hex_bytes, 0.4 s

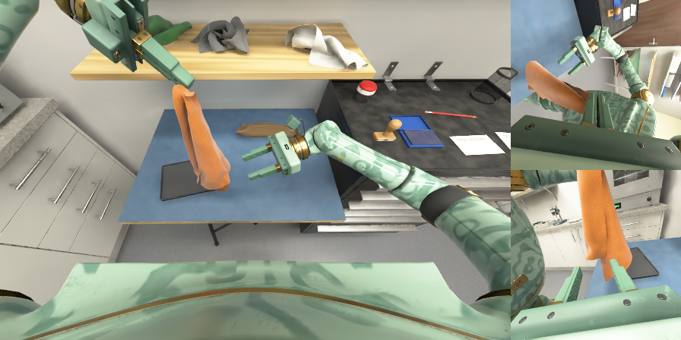R -15 382 249, -93 22 -29, -29 0 96, 52. L -114 156 268, 73 62 -28, 49 -77 -41, 2. Base. Head 0 58. Camera 1381, 0 85 53, 100 0 0

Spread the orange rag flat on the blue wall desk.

81D7E691E7DA8248087DB800800800800800800FFF800800800800800
